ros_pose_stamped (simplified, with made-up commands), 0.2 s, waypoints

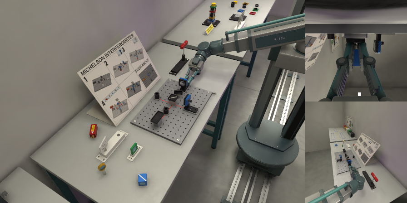R 424 -500 45, 95 -2 -33, 1 100 -4, 9. Base. Camera 1318 -129 800, -61 -41 -68, -51 86 -6
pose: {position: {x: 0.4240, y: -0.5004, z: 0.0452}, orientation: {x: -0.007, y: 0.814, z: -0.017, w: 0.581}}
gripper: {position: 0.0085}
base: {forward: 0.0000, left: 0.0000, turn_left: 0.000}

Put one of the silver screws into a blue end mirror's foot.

pose: {position: {x: 0.4245, y: -0.4995, z: 0.0452}, orientation: {x: -0.011, y: 0.814, z: -0.014, w: 0.581}}
gripper: {position: 0.0197}
